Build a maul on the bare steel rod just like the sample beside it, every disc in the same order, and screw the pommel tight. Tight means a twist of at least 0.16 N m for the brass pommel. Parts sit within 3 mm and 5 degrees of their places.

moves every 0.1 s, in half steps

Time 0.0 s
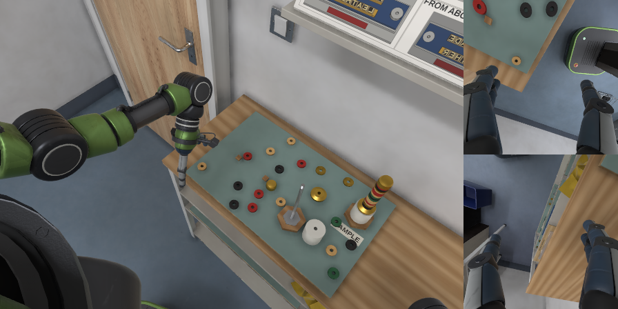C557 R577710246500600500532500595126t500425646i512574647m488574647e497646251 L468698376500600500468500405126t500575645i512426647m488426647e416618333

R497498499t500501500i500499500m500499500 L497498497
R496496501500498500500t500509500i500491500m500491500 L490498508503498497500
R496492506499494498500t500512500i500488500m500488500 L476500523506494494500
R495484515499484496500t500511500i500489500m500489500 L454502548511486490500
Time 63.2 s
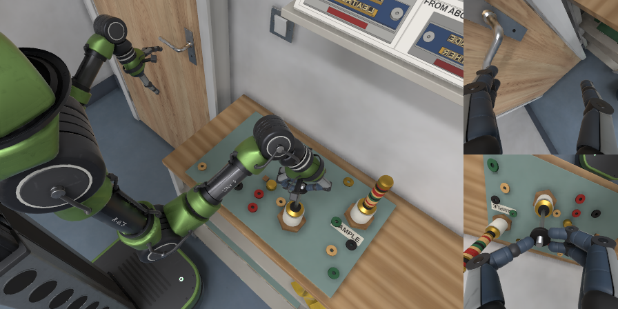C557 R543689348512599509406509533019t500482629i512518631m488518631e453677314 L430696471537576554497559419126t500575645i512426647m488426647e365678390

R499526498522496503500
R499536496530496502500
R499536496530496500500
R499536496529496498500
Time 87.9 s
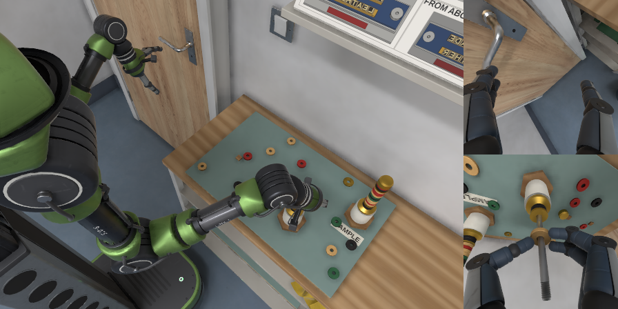C557 R543704348510589545404496529020t500482628i512519631m488518632e442679307 L430696471537576554497559419126t500575645i512426647m488426647e365678390

R497538499
R498544501
R498546501
R498538501
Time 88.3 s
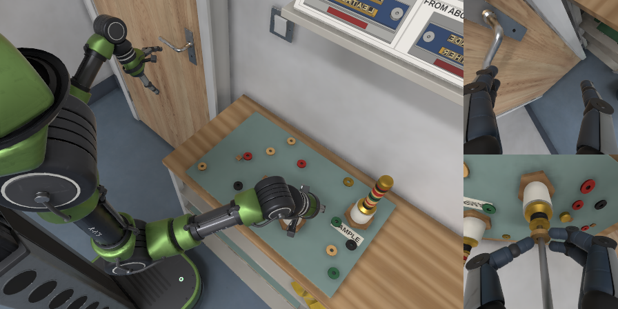C557 R543709348510587547404495529020t500482628i512519631m488519632e439679306 L430696471537576554497559419126t500575645i512426647m488426647e365678390

R497524499t500505497i500495498m500496498
R497514499t500500501i500499500m500499500
R497508499t500498500i500501500m500502500
Rt500497500i500503500m500503500
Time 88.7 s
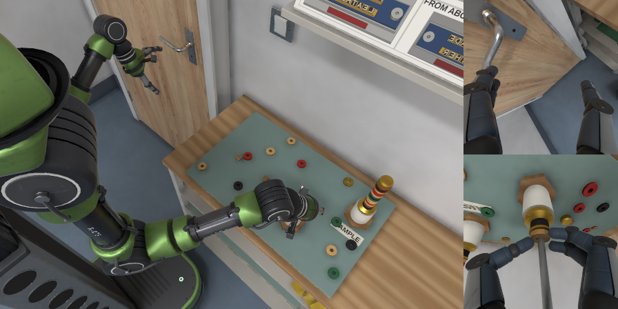C557 R543713348510587547404496529021t500482628i512519631m488519632e438679306 L430696471537576554497559419126t500575645i512426647m488426647e365678390

Rt500495500i500505500m500505500
Rt500493501i500506500m500507500
Rt500494501m500505499
hold
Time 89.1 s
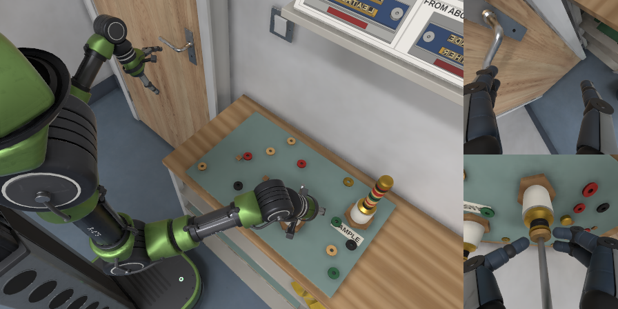C557 R543713348510587547404496529033t500475629i512525631m488525632e438679306 L430696471537576554497559419126t500575645i512426647m488426647e365678390

hold
R495490493
R493476486
R484452474496498501500
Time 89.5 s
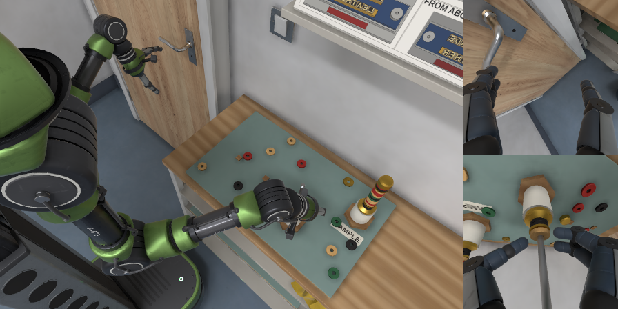C557 R542711347510587547404496529035t500474629i512526631m488526631e437679306 L430696471537576554497559419126t500575645i512426647m488426647e365678390

R479430465494496502500
R476408462489494504500
R478394468487492507500
R491390482484490508500
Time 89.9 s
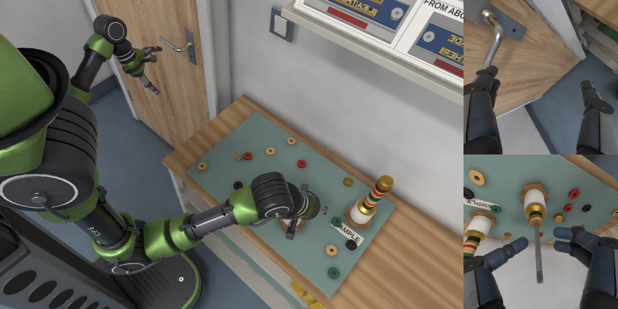C557 R539696341507590543404495526035t500474629i512526631m488526631e439679306 L430696471537576554497559419126t500575645i512426647m488426647e365678390

R507394502482490510500
R526406525481490511500
R538422546479490512500
R544446565478492510500
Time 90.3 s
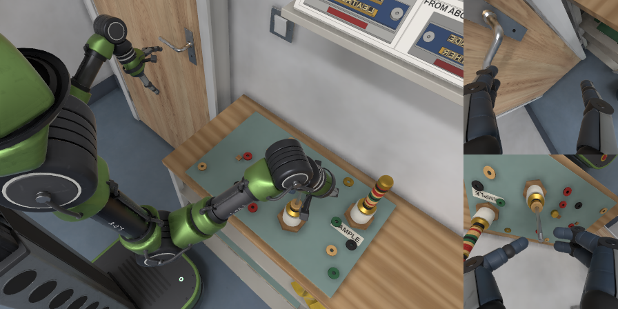C557 R542683344501594534403493522035t500474629i512526631m488526631e455677311 L430696471537576554497559419126t500575645i512426647m488426647e365678390

R546470581477492508500
R546502594477494506500
R543528604476496504500
R538554607478496499500
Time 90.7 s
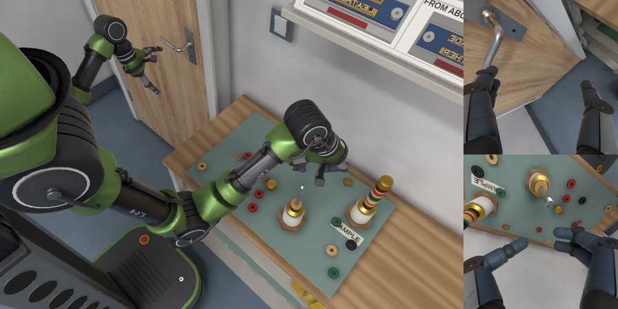C557 R551683360495598519402491519035t500474629i512526631m488526631e469673320 L430696471537576554497559419126t500575645i512426647m488426647e365678390

R533572605480496497500
R527586601483496495500
R522594596485496495500
R516598592488498491500
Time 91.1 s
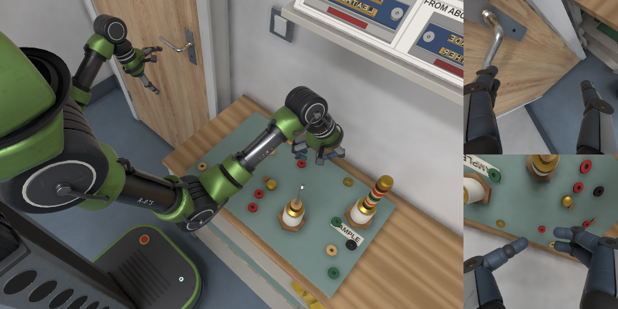C557 R555697377496600509402495518035t500474629i512526631m488526631e473670328 L430696471537576554497559419126t500575645i512426647m488426647e365678390

R513602589488498491500
R507604587490498491500
R506608583490496491500
R503608575492496490500
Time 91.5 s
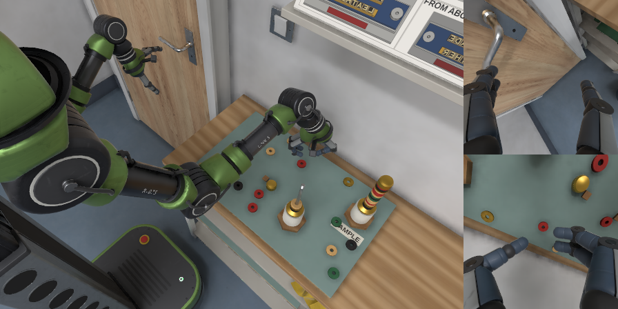C557 R557714391501600502401500516035t500474629i512526631m488526631e474667336 L430696471537576554497559419126t500575645i512426647m488426647e365678390

R502604565494498489500
R500590547497498492500
R499570528498498494500
R500548511
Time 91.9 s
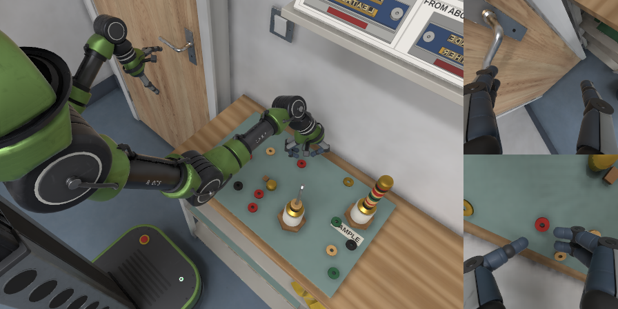C557 R557728399504600499401505515035t500474629i512526631m488526631e476664342 L430696471537576554497559419126t500575645i512426647m488426647e365678390

R499530503
R497516499
R497508499
hold
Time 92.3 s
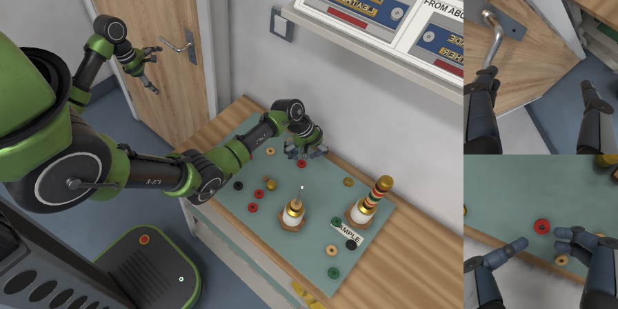C557 R557732400505600499401505515035t500474629i512526631m488526631e476664342 L430696471537576554497559419126t500575645i512426647m488426647e365678390

hold
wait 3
R499516496
R497532497
R497544497
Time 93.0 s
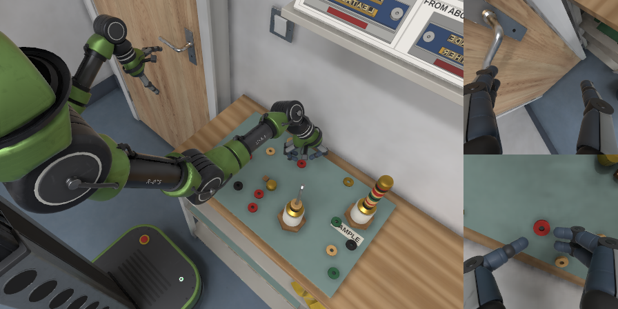C557 R557734399505600499401505515035t500474629i512526631m488526631e476663343 L430696471537576554497559419126t500575645i512426647m488426647e365678390

R498544501t500504501i500495500m500495500
R500536500
R500526500t500505500i500495500m500495500
R499516498t500505500i500495500m500495500
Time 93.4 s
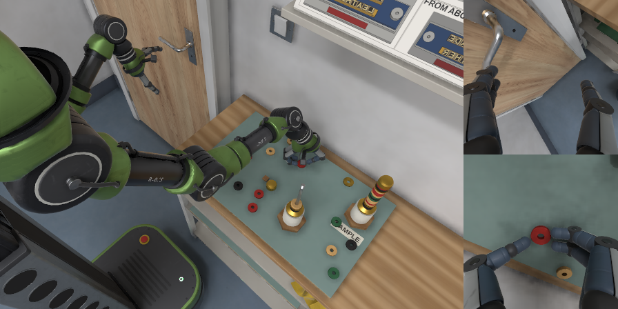C557 R557741400505600499401505515027t500477630i512521631m488522631e478662344 L430696471537576554497559419126t500575645i512426647m488426647e365678390

Rt500506500i500495500m500495500
Rt500505500i500495500m500495500
Rt500501499i500499499m500499499
Rt500504497i500496498m500497498
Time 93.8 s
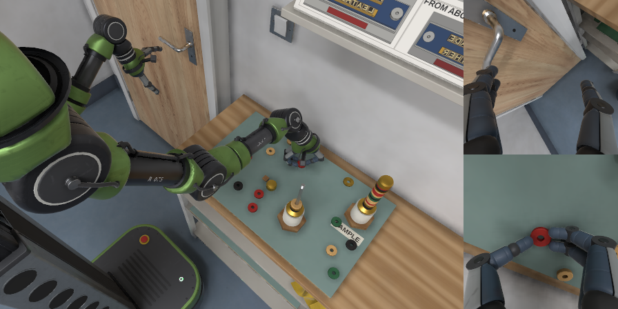C557 R557741400505600499401505515022t500480630i512519632m488519632e478662344 L430696471537576554497559419126t500575645i512426647m488426647e365678390

hold
hold
Rt500503499i500496498m500496498
hold
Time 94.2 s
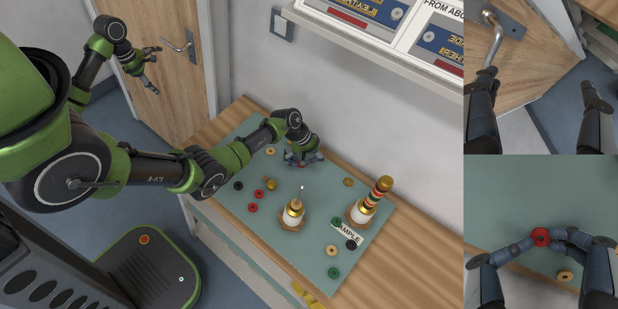C557 R557741400505600499401505515020t500482628i512519631m488518631e478662344 L430696471537576554497559419126t500575645i512426647m488426647e365678390

Rt500505498i500495498
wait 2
R497496499t500506497i500494497m500494497
R497490499
R497476499t500507497i500493497
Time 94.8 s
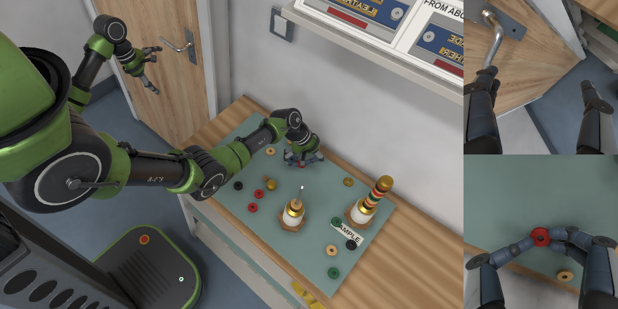C557 R557741399505600499401505515020t500482628i512519631m488518630e478662344 L430696471537576554497559419126t500575645i512426647m488426647e365678390

R499460498m500494498
R498440494
R496420489500502500500i500494498
R491400474500504500500
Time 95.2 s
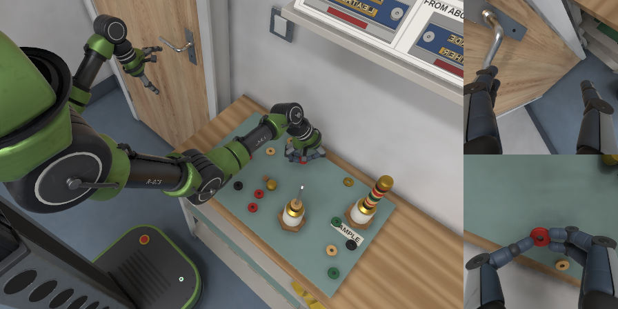C557 R557733399505600499401505515020t500482629i512519631m488518631e476664342 L430696471537576554497559419126t500575645i512426647m488426647e365678390

R486388454500506500500t500508496
R480382433499506498500t500509496i500493497m500493497
R475384418499508498500t500510494i500492496m500493496
R472386408499510498500m500492496
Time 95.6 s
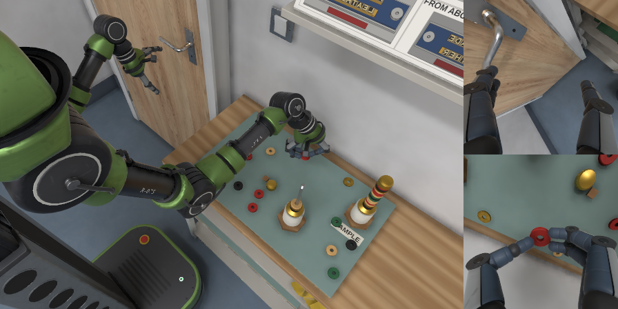C557 R555714390506600499402506518020t500482629i512519631m488518631e471669335 L430696471537576554497559419126t500575645i512426647m488426647e365678390

R470390404499510498500
R471392402498510501500
R471396400498510501500
R470396398497510499500
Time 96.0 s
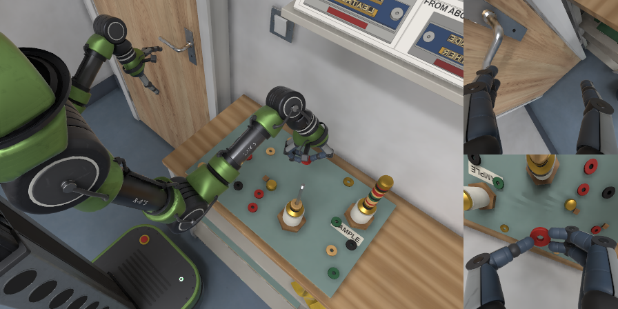C557 R550697374507600499403507524020t500482629i512519631m488518631e466672328 L430696471537576554497559419126t500575645i512426647m488426647e365678390

R468396399497512499500
R469402401497510499500
R472410408497510499500
R478430425498508501500
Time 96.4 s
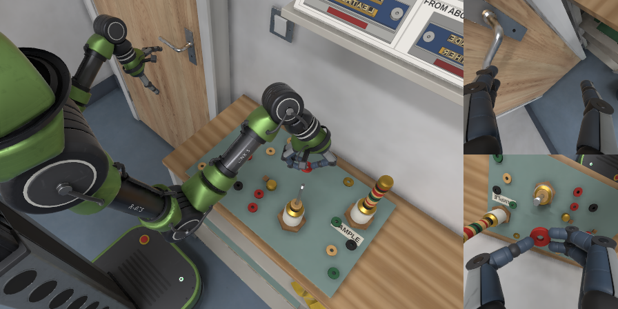C557 R546682360508600498405508529020t500482629i512519631m488518631e465674324 L430696471537576554497559419126t500575645i512426647m488426647e365678390

R484454444498506501500
R490480465498504501500
R496498482t500509496i500493497m500493497
R497508492t500507496i500494497m500495497
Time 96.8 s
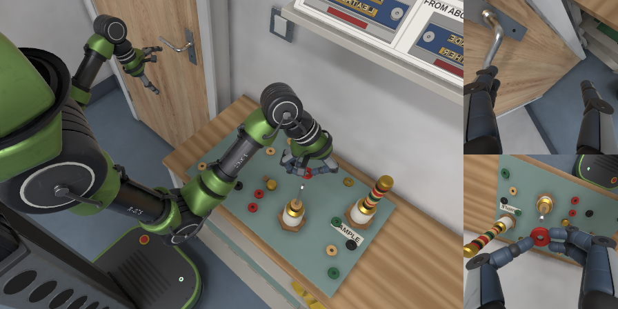C557 R544675351508600498406509532020t500482629i512519631m488518631e465674322 L430696471537576554497559419126t500575645i512426647m488426647e365678390

R499508496
R497506499
hold
hold
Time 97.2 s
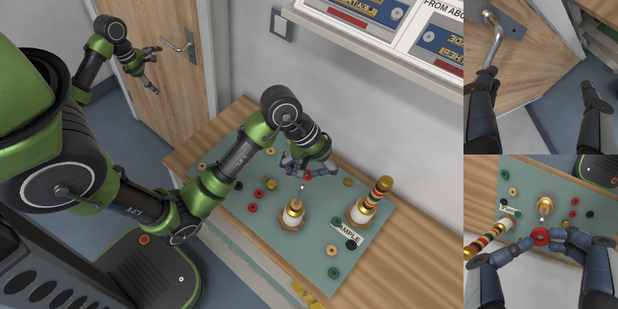C557 R544676351508600497406509532020t500482629i512519631m488518631e464674322 L430696471537576554497559419126t500575645i512426647m488426647e365678390

R499500498
hold
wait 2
R494514489
R491526482502500499500
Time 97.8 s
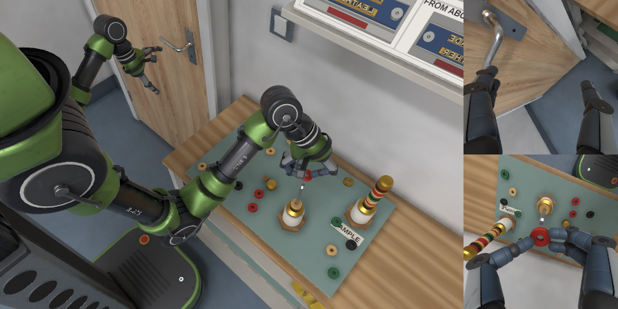C557 R544677351508600497406509532020t500482629i512519631m488518631e464674321 L430696471537576554497559419126t500575645i512426647m488426647e365678390

R491534482
R495530487
R498524494
R499522496502500499500
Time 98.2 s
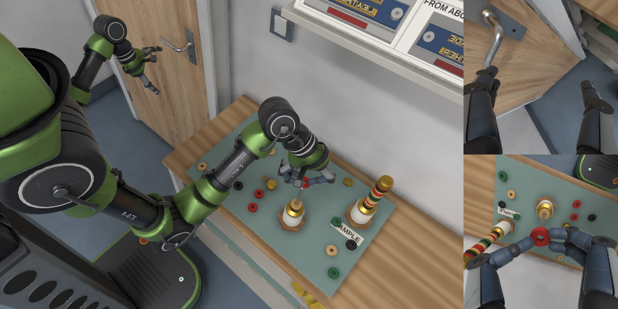C557 R543682348508600498406509532020t500482629i512519631m488518631e460676318 L430696470537576554497559419126t500575645i512426647m488426647e365678390

R497520497511500494500
R496522495520500491500
R496524495521500493500
R496526495
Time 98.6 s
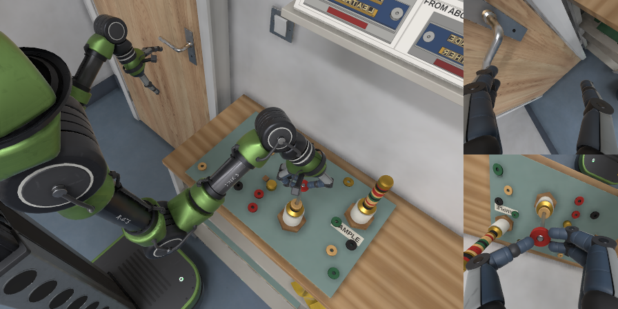C557 R543686348511599504406509533020t500482629i512519631m488518631e455677315 L430696471537576554497559419126t500575645i512426647m488426647e365678390

R497520499506500498500
hold
hold
hold
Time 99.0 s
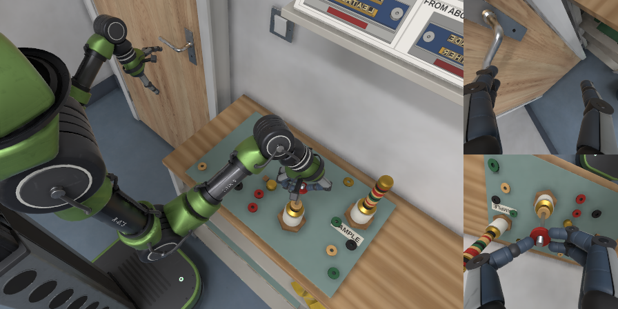C557 R543689348512599508406509533020t500482629i512519631m488518631e453677314 L430696471537576554497559419126t500575645i512426647m488426647e365678390

hold
R499512496511498502500
R499526498523496505500
R499536496531494504500
